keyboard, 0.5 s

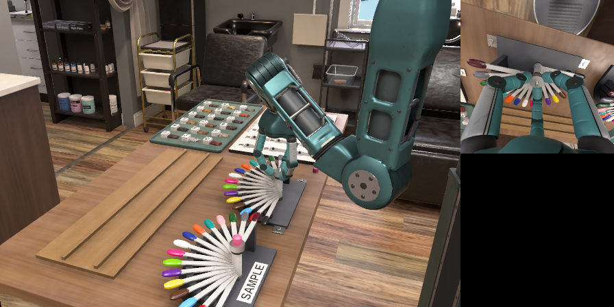R 108 420 830, -1 100 3, -60 2 -80, 19, tips 0 -19 152, 15 9 152, -14 8 151. Base. Camera 1401, 0 42 91, 100 0 0

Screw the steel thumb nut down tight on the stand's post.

> r1 z8 thumb 0 -16 5 index 16 11 7 middle -16 10 7
